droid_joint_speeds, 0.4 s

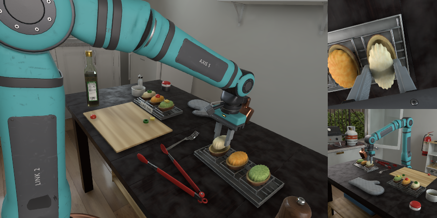R joints -1 1 111 0 67 -4, 644 11 80, 0 0 -100, -9 100 0, 38. Camera 140 -382 474, 47 77 -44, 87 -49 8

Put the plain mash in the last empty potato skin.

[0.00, 0.02, 0.04, 0.00, -0.05, 0.00, 0.50]
